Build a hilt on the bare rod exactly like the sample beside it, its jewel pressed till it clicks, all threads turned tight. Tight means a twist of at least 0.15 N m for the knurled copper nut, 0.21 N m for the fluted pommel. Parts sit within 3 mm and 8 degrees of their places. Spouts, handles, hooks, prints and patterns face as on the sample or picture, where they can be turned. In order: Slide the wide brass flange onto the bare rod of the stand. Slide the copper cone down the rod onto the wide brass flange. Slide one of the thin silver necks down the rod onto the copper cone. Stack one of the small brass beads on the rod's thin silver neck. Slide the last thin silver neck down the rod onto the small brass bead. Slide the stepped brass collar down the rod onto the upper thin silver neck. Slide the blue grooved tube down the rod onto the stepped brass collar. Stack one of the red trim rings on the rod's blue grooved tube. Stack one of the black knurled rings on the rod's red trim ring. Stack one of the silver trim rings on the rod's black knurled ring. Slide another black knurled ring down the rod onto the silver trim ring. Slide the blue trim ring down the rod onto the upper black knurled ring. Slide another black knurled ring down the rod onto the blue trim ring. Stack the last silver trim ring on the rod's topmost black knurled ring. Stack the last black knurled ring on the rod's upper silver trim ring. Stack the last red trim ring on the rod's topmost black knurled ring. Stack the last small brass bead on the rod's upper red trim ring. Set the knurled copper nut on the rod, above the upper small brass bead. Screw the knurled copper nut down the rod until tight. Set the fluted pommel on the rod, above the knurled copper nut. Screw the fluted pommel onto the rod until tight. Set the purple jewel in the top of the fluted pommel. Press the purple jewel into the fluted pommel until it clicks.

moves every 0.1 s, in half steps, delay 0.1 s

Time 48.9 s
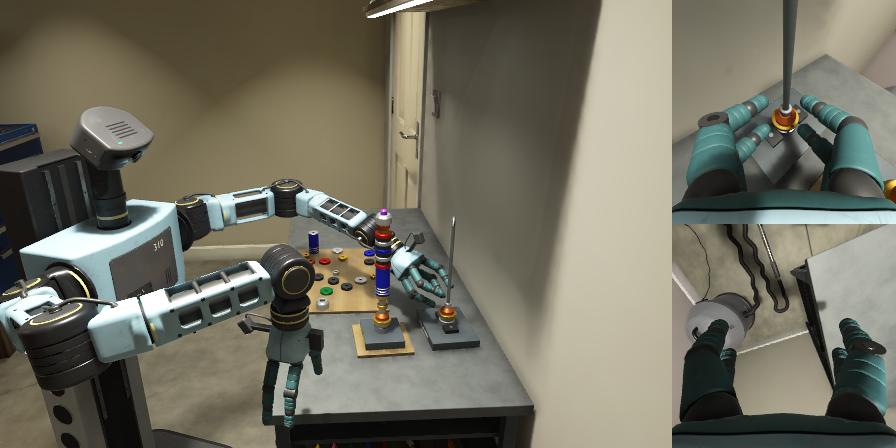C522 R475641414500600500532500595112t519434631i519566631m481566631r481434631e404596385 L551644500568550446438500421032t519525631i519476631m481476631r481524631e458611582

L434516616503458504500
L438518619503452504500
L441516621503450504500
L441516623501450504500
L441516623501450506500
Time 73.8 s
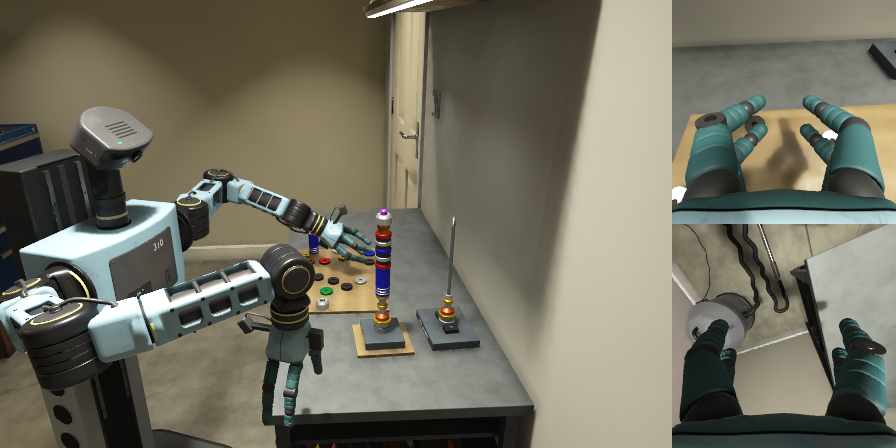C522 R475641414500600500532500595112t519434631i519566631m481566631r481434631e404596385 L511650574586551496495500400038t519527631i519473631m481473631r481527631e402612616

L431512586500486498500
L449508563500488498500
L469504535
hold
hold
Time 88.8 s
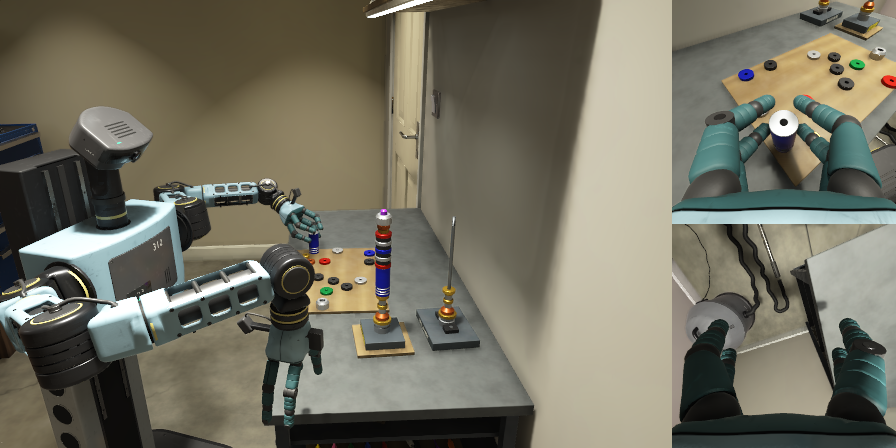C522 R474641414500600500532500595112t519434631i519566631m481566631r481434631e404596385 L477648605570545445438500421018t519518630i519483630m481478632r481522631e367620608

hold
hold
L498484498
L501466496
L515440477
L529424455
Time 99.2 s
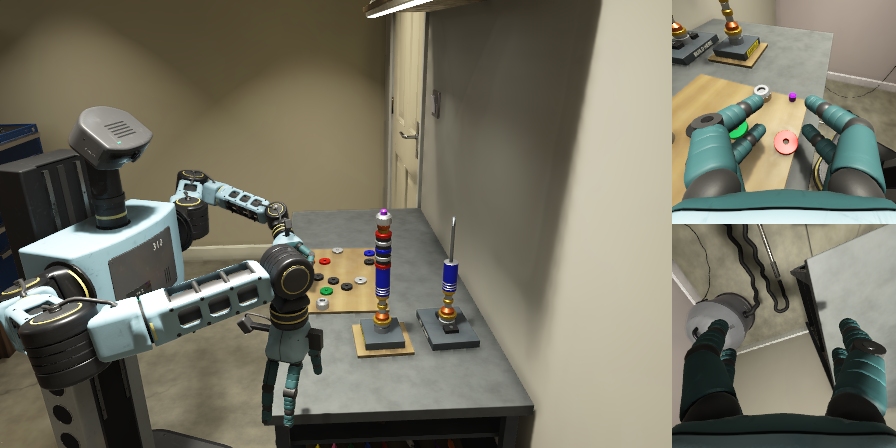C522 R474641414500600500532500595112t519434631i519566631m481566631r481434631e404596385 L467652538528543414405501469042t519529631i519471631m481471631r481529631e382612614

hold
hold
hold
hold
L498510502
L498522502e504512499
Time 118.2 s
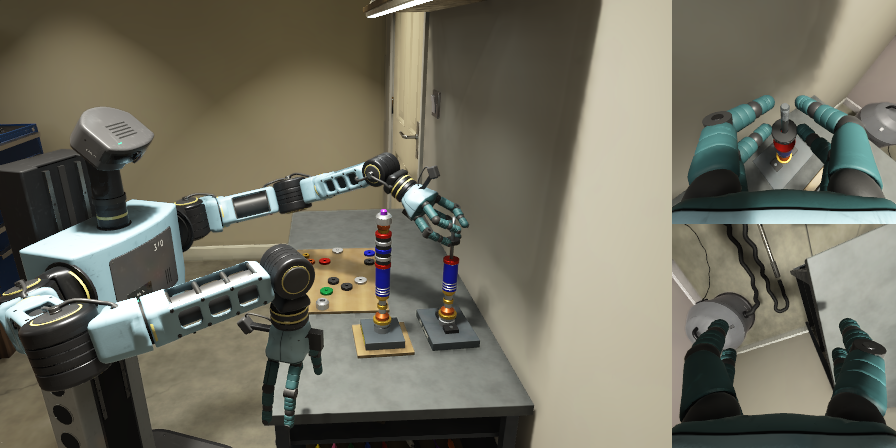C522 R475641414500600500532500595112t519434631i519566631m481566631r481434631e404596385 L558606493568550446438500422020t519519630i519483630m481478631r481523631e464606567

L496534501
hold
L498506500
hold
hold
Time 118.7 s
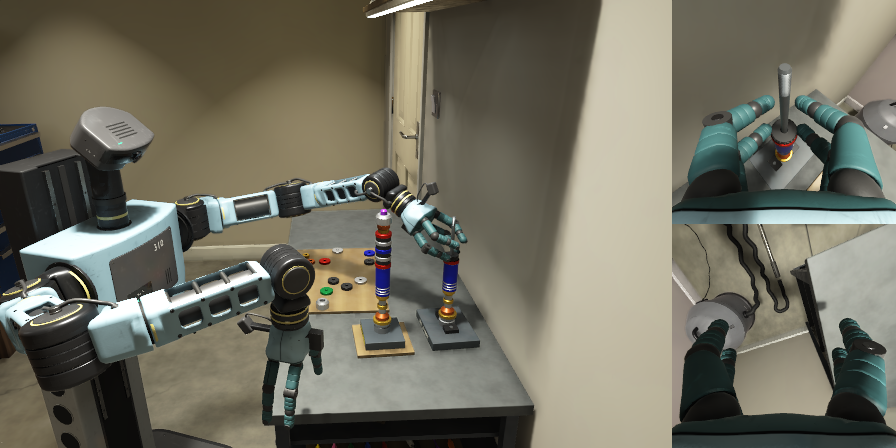C522 R475641414500600500532500595112t519434631i519566631m481566631r481434631e404596385 L558613493568550446437500422020t519519630i519483630m481478631r481523631e464609569

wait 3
Lt500502500i500498500m500503499r500497499
Lt500507501i500493501m500497500r500502500
Lt500510501i500489501m500493500r500506500
Li500490501m500493500r500506500
Lr500505500
hold
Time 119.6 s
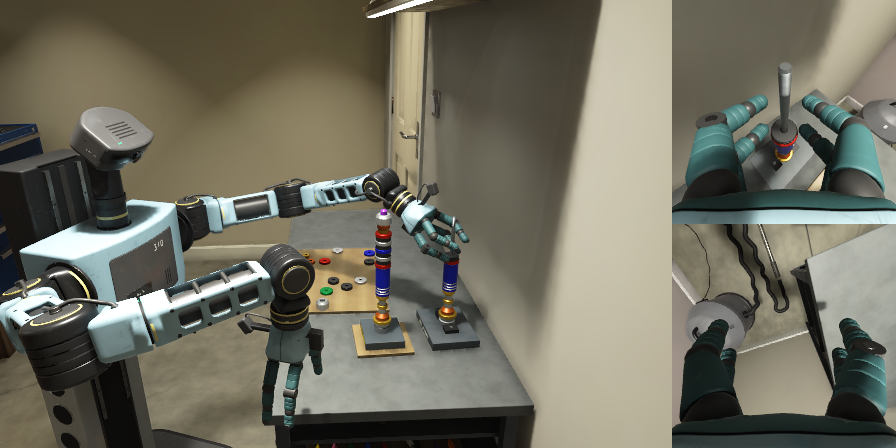C522 R475641414500600500532500595112t519434631i519566631m481566631r481434631e404596385 L558614493568550446437500422037t519527631i519474631m481473631r481527631e464609569

hold
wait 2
L484500511
L470500525
L445502547
L428506570
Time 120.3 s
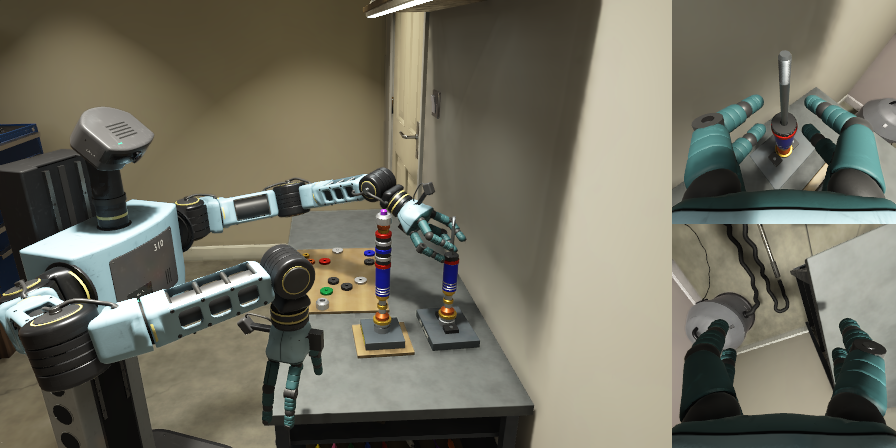C522 R475641413500600500532500595112t519434631i519566631m481566631r481434631e404596385 L555614495568550446438500422042t519529631i519471631m481471631r481529631e463609572

L421518590500498498500
L426528603498498498500
L431538612498496498500
L436542616498496498500
L436544618498496498500
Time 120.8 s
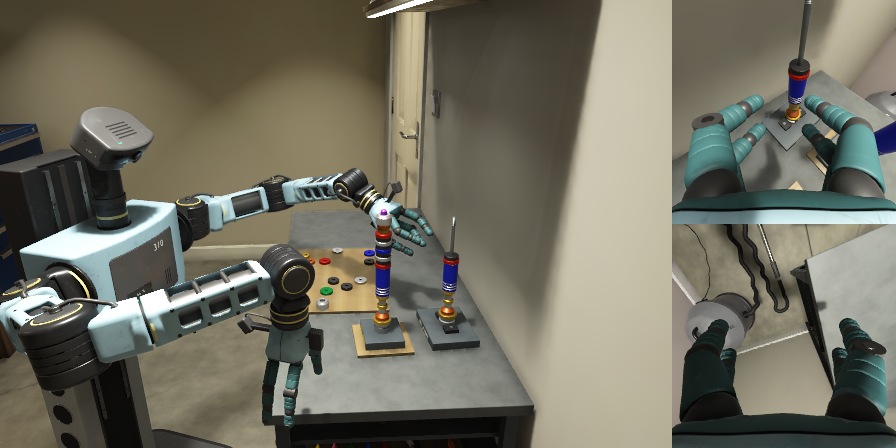C522 R475641414500600500532500595112t519434631i519566631m481566631r481434631e404596385 L540619515570548447439500421042t519529631i519471631m481471631r481529631e450613593

L436544618498496498500
L438544617498496498500
L438544617500494498500
L438544619500494498500
L438544619500494498500
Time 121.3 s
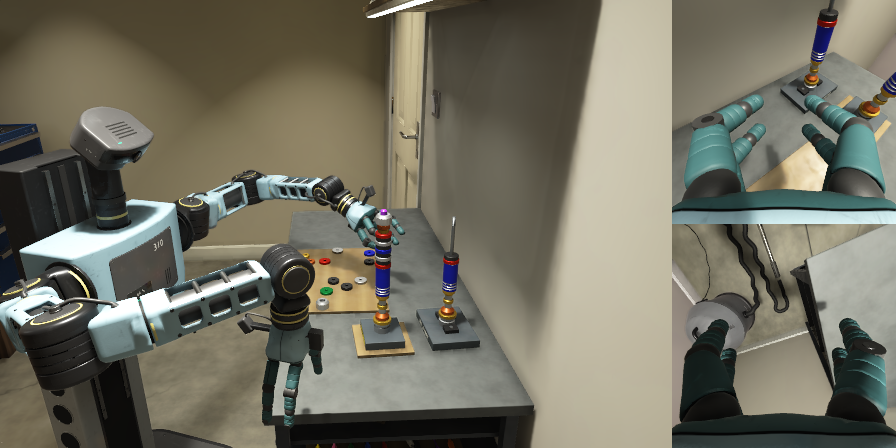C522 R475641414500600500532500595112t519434631i519566631m481566631r481434631e404596385 L528628540573545449442501418042t519529631i519471631m481471631r481529631e427612610

L438544617498496498500e389488528
L438544617498496498500e392498520
L440542619497494496500e393510513
L440544619497494496500
L438544619497494496500
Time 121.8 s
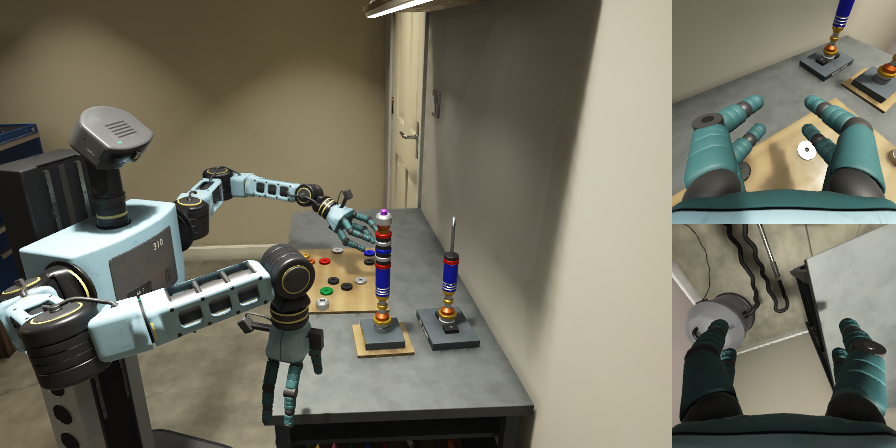C522 R475641414500600500532500595112t519434631i519566631m481566631r481434631e404596385 L515637564576543451445501416042t519529631i519471631m481471631r481529631e403610616

L438544619497494496500
L438544617
L440544615498496498500
L441544613498496498500
L444542606498494498500
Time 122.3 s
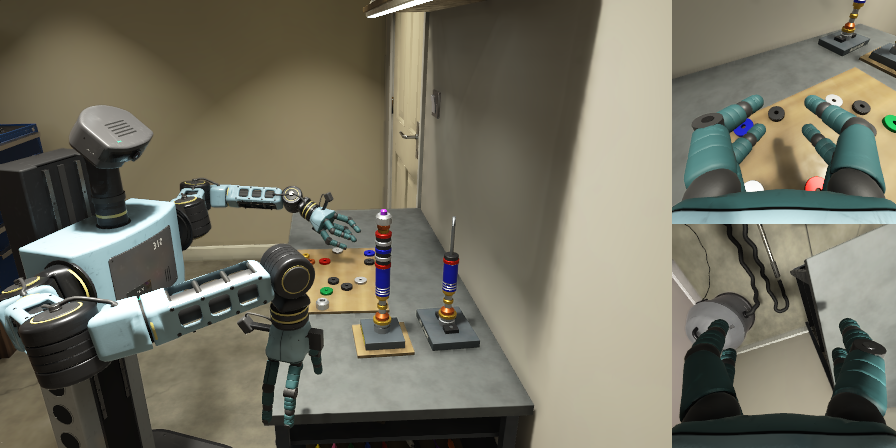C522 R475641414500600500532500595112t519434631i519566631m481566631r481434631e404596385 L503647590578541453449500414042t519529631i519471631m481471631r481529631e384619614

L455532584
L467522560500496498500
L479512534
hold
hold
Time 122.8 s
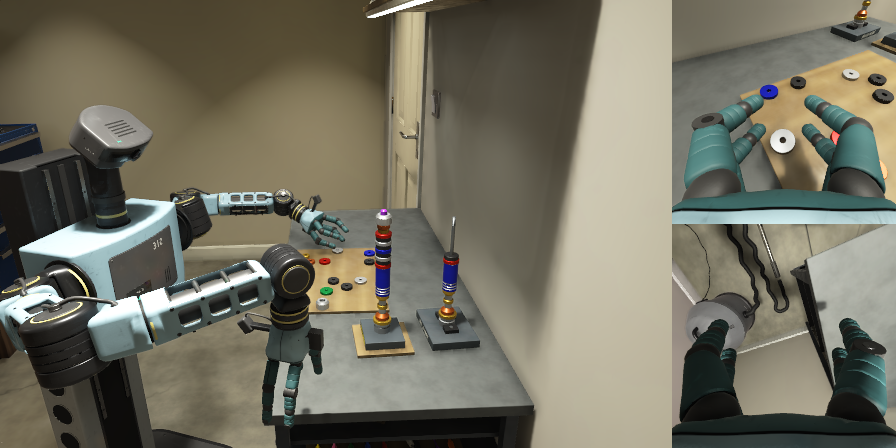C522 R475641414500600500532500595112t519434631i519566631m481566631r481434631e404596385 L495653604580539455451500413042t519529631i519471631m481471631r481529631e377626611

hold
L500498500
hold
L500504500
L500516498
L500526498
L498528498
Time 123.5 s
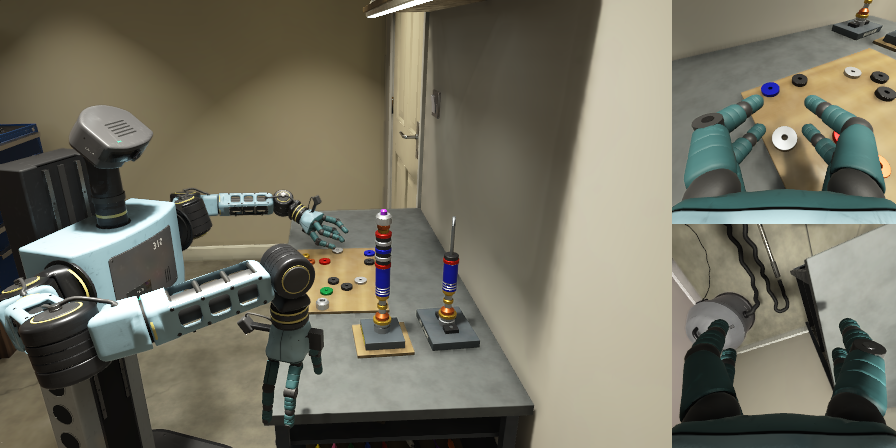C522 R475641414500600500532500595112t519434631i519566631m481566631r481434631e404596385 L495654605580539455451500413042t519529631i519471631m481471631r481529631e377627611

L498522498
hold
hold
hold
hold
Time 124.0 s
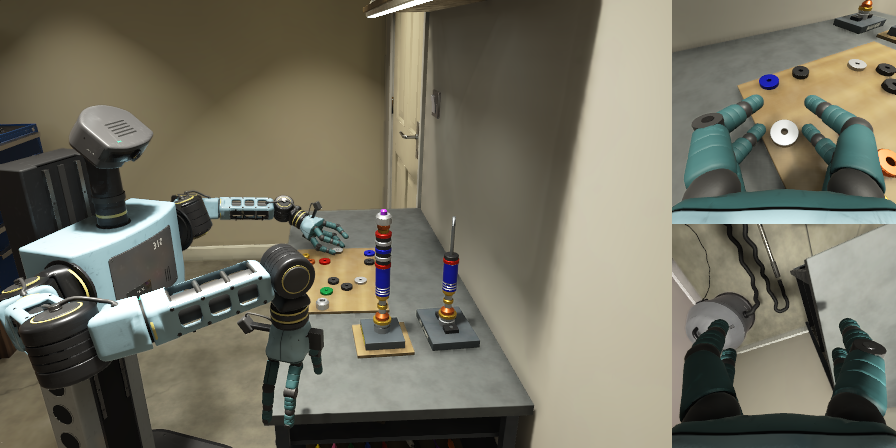C522 R475641414500600500532500595112t519434631i519566631m481566631r481434631e404596385 L495658605580539455451500413042t519529631i519471631m481471631r481529631e377628611

L498504498t500488500i500512500m500512500r500488500
L496508499
L496506499498500500500t500489500i500512500m500512500r500488500
Lt500500499i500502499m500504498r500496498
Li500500499m500505498r500495498
Lt500503499m500505497
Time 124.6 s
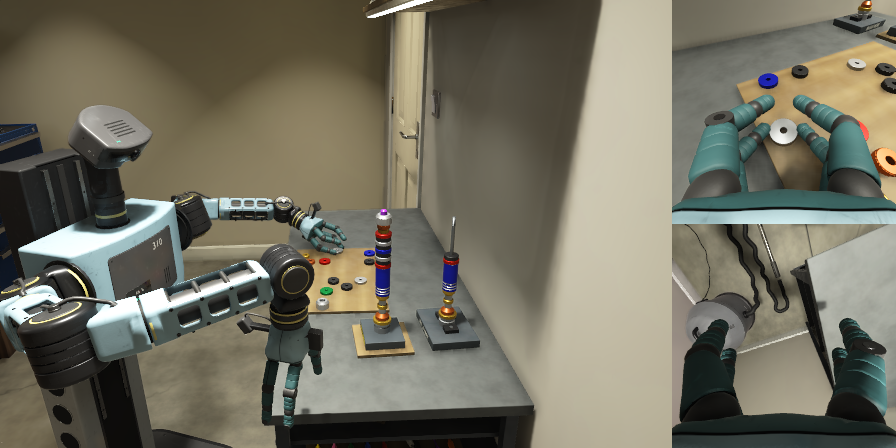C522 R474641414500600500532500595112t519434631i519566631m481566631r481434631e404596385 L495659604580539455451500413018t519517631i519483631m481476632r481523632e377629611

Lr500495498
hold
hold
L498488500
L499468496
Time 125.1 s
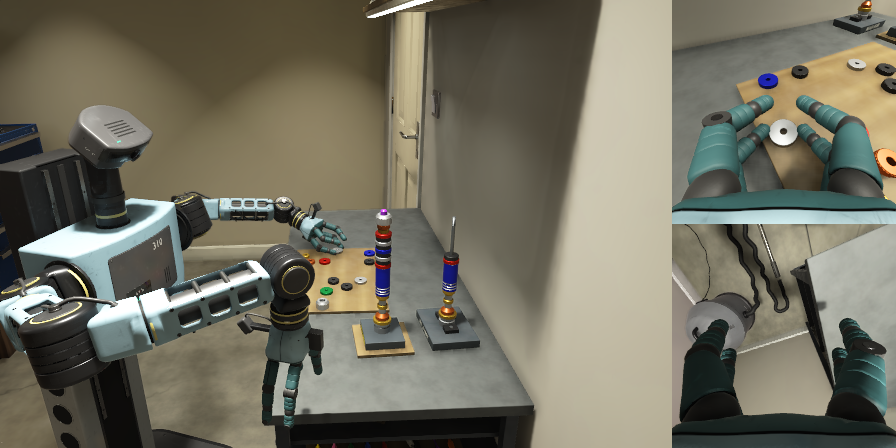C522 R474641414500600500532500595112t519434631i519566631m481566631r481434631e404596385 L495659604580539455451499413022t519520630i519482630m481476631r481523631e377629611

L510442476e505478507
L525422451502504500500
L539416427
L550416411500506500500
L555420400500506498500
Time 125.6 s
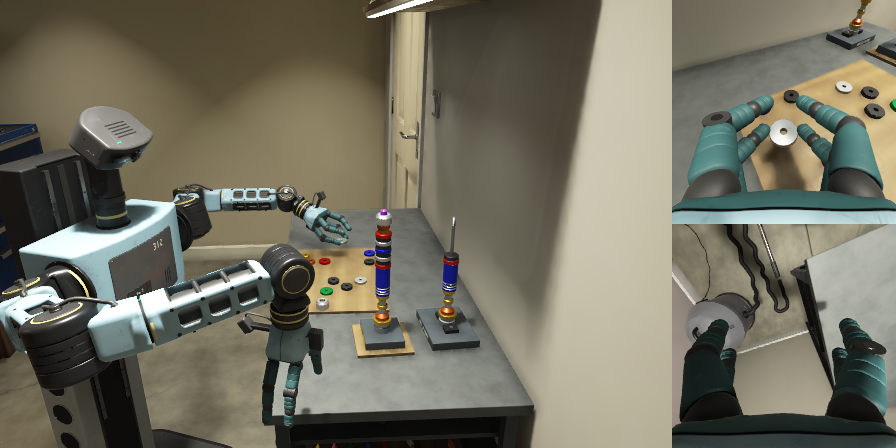C522 R475641414500600500532500595112t519434631i519566631m481566631r481434631e404596385 L500646596579540454450500413022t519520630i519482630m481476631r481523631e379624612

L554420398500508498500
L554420396500508498500
L554422396500508498500
L556422396498506498500
L556422396498506498500
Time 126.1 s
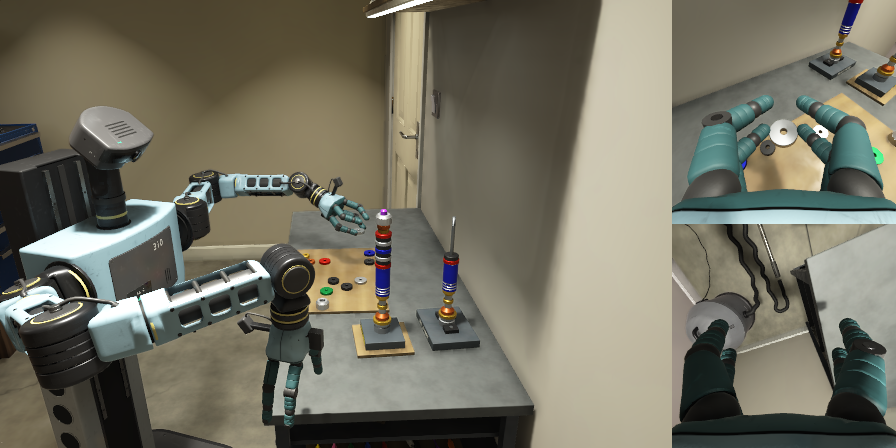C522 R475641414500600500532500595112t519434631i519566631m481566631r481434631e404596385 L512630575577540450445500416022t519520630i519482630m481476631r481523631e393613616

L556420396498506498500e598490494
L554420396500508498500
L554420398
L554420398500506498500
L554422398500506498500
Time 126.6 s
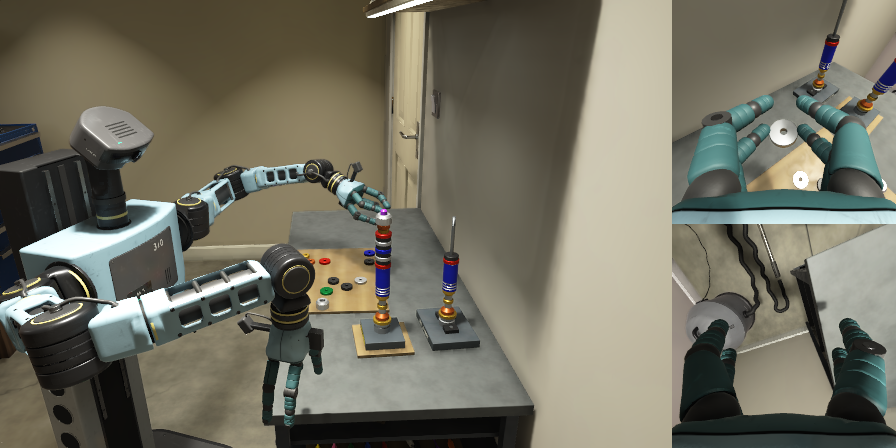C522 R475641414500600500532500595112t519434631i519566631m481566631r481434631e404596385 L525614554574540446441500419022t519520630i519482630m481476631r481523631e413610614

L554422398500506498500
L554420398500506498500
L554420398500506498500
L554420396500506498500
L556422396500506498500
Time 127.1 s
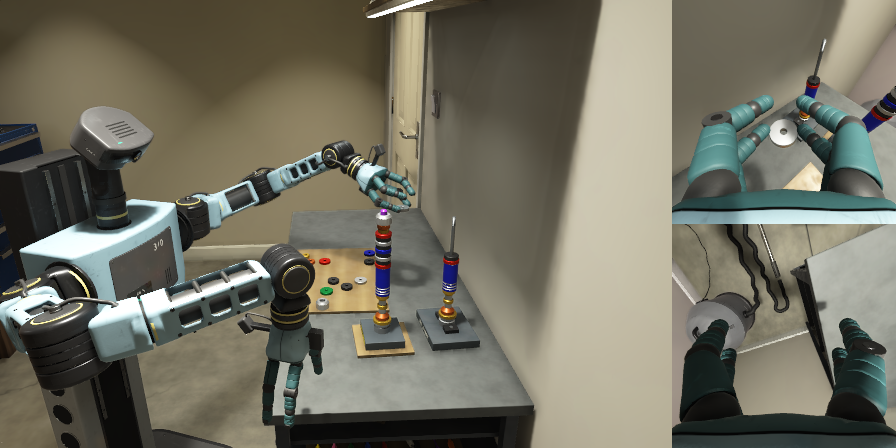C522 R475641414500600500532500595112t519434631i519566631m481566631r481434631e404596385 L537598532571540442437499422022t519520630i519482630m481476631r481523631e438610604

L558428393500506498500e591464398
L559438389500506498500
L560456385500506498500
L562474383500506498500
L562492385500506498500
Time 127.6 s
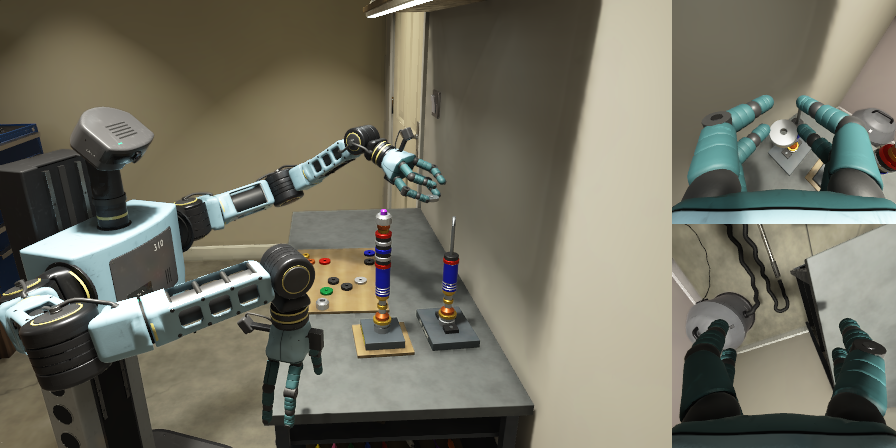C522 R475641414500600500532500595112t519434631i519566631m481566631r481434631e404596385 L550585509568539438433499426022t519520630i519482630m481476631r481523631e457604582

L559502391502504498500
L548508411502504498500
L534506436
L519504465
hold
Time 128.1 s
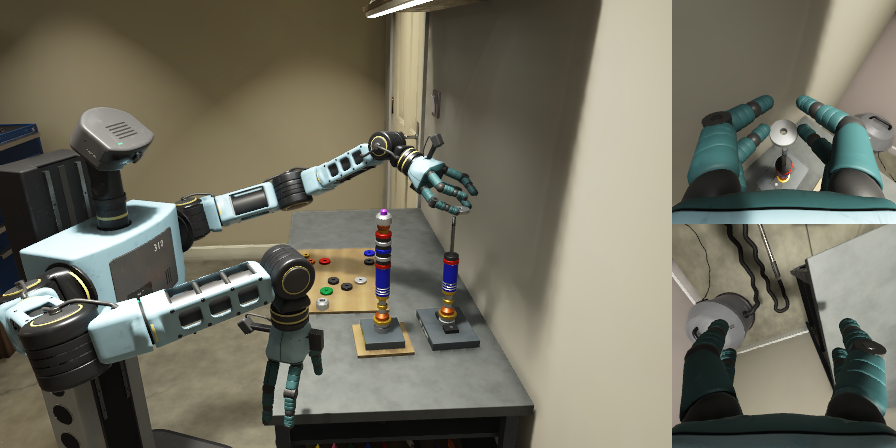C522 R475641413500600500532500595112t519434631i519566631m481566631r481434631e404596385 L561586489566540436430499428022t519520630i519482630m481476631r481523631e465599559

hold
hold
hold
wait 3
L489498508500500498500
L480500515
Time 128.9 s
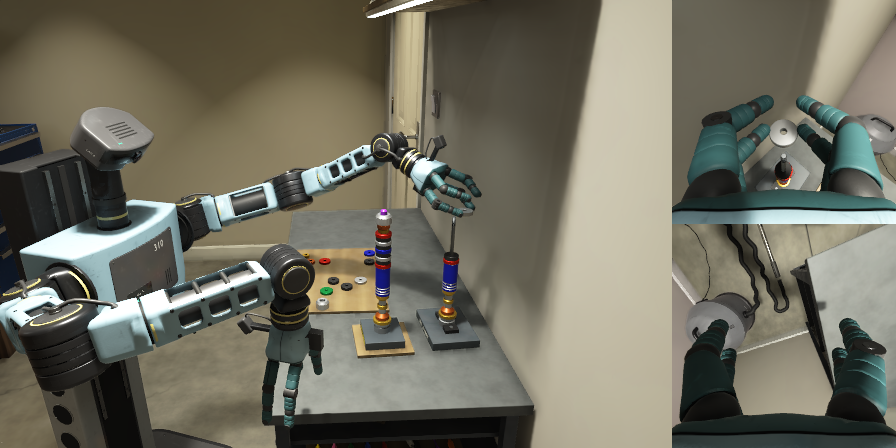C522 R475641414500600500532500595112t519434631i519566631m481566631r481434631e404596385 L562586489566539436431500428022t519520630i519482630m481476631r481523631e465599557

L475504522
L475506522
L482508517
L487510510
L492512503
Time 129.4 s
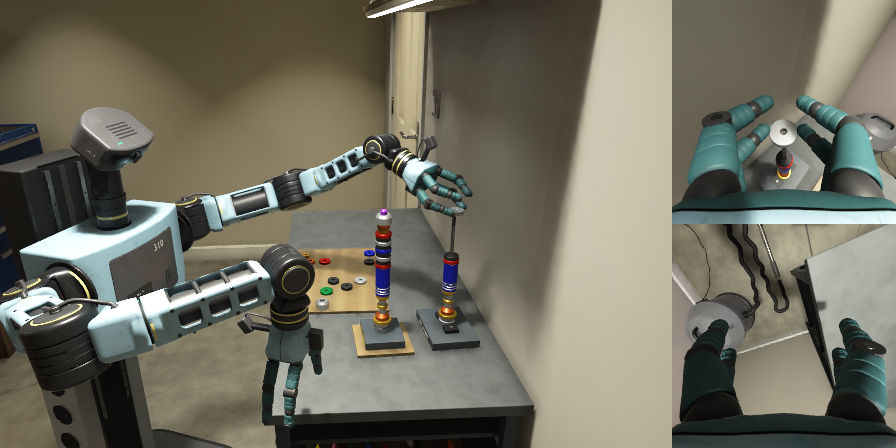C522 R474641414500600500532500595112t519434631i519566631m481566631r481434631e404596385 L558587493567539436431500428022t519520630i519482630m481476631r481523631e464601564

L496514501
L498518500
L496526501
L496538501m500505499
L498552500
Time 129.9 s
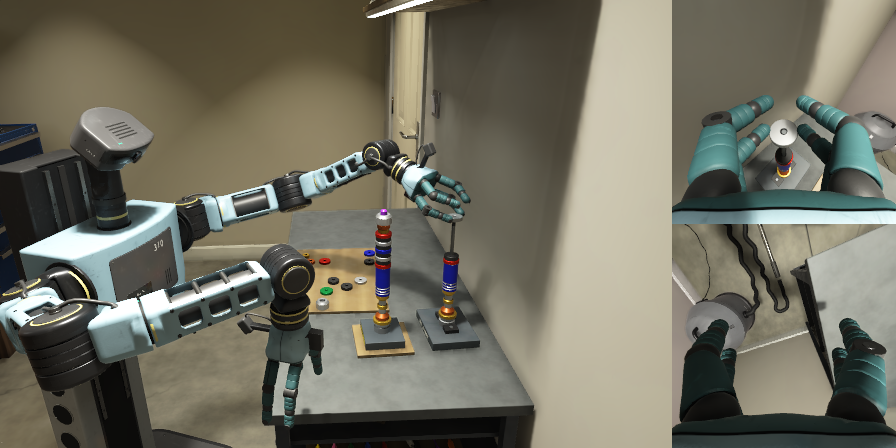C522 R475641414500600500532500595112t519434631i519566631m481566631r481434631e404596385 L557591493567539436431500428022t519520630i519482630m481476631r481523631e464603566

L498564500
L498576498
L498574500
L498566500
L496548501
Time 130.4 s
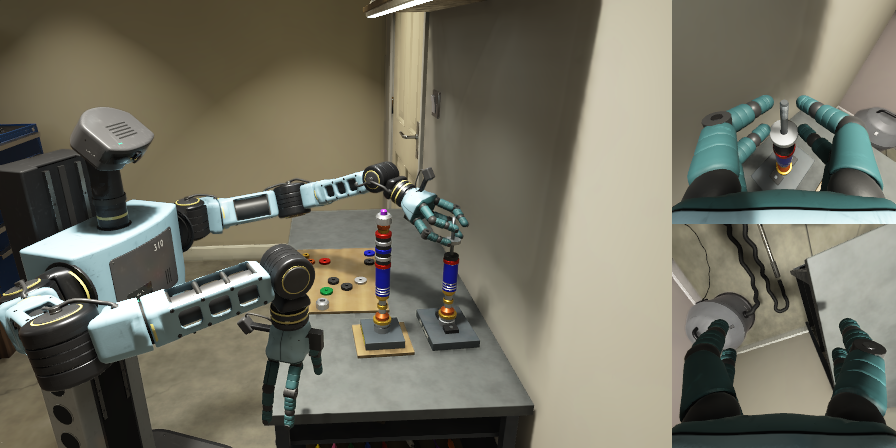C522 R475641414500600500532500595112t519434631i519566631m481566631r481434631e404596385 L558605493567539436431500428022t519520630i519482630m481476631r481524631e463610571

L498530500
L498514500
L498506500
hold
hold
